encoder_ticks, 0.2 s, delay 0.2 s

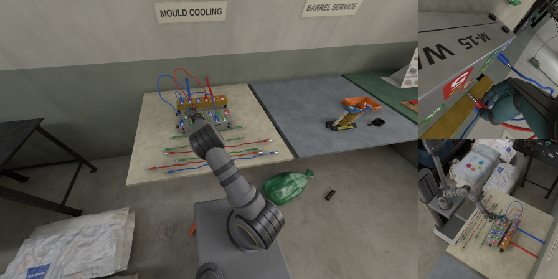R joints -33 57 -30 86 -10 -46 -59, 714 145 114, 96 -27 -9, 26 96 -7, 8, tips 13 28 104, 20 49 105, 7 48 105. Torso joints 558. Base. Head -9 52. Camera 13 147 674, 62 -9 -78, -15 -99 0
1667,2699,1711,3027,1929,1527,1381,8,13,28,104,20,49,105,7,48,105,558,0,0,2048,1951,2634

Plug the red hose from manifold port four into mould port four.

1664,2724,1710,3022,1969,1495,1366,0,17,50,95,18,40,101,5,35,98,558,0,0,2048,1951,2634
